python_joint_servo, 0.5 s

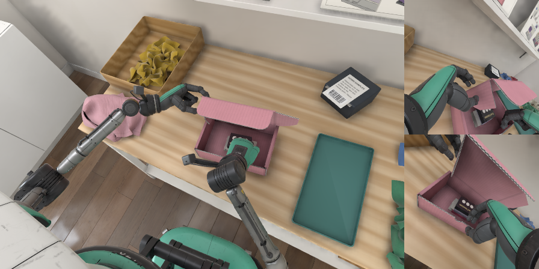R joints 20 24 -32 129 5 -94 40, 444 -102 88, 1 2 -100, 100 -1 1, 14, tips 16 34 122, 24 63 124, 7 62 124, -10 43 57, -22 41 51. L joints 36 38 -36 95 91 -34 31, 567 43 151, -7 -93 -36, -100 7 1, 31, tips 14 -25 123, 23 -70 124, 5 -72 125, -10 -41 60, -22 -40 53. Torso joints 232. Base. Camera 214 -214 776, 36 32 -88, 34 -92 -19
right.servo_j([0.354, 0.426, -0.559, 2.249, 0.095, -1.642, 0.707])
right.gripper.move(0.014)
right.move_thumb(0.016, 0.034, 0.122)
right.move_index(0.024, 0.063, 0.124)
right.move_middle(0.007, 0.062, 0.124)
right.move_ring(-0.010, 0.043, 0.057)
right.move_little(-0.022, 0.041, 0.051)
left.servo_j([0.627, 0.664, -0.621, 1.659, 1.581, -0.595, 0.541])
left.gripper.move(0.031)
left.move_thumb(0.014, -0.025, 0.123)
left.move_index(0.023, -0.070, 0.124)
left.move_middle(0.005, -0.072, 0.125)
left.move_ring(-0.010, -0.041, 0.060)
left.move_little(-0.022, -0.040, 0.053)
torso.move(0.232)
base.move(0.000, 0.000, 0.000)

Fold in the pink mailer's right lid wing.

right.servo_j([-0.036, 0.618, -0.053, 2.442, 0.403, -1.304, 0.703])
right.gripper.move(0.031)
right.move_thumb(0.015, 0.023, 0.124)
right.move_index(0.024, 0.072, 0.125)
right.move_middle(0.007, 0.071, 0.125)
right.move_ring(-0.010, 0.040, 0.065)
right.move_little(-0.021, 0.039, 0.059)
left.servo_j([0.659, 0.880, -0.643, 1.829, 1.405, -0.736, 0.652])
left.gripper.move(0.039)
left.move_thumb(0.015, -0.020, 0.124)
left.move_index(0.024, -0.073, 0.126)
left.move_middle(0.005, -0.075, 0.125)
left.move_ring(-0.010, -0.041, 0.064)
left.move_little(-0.022, -0.040, 0.058)
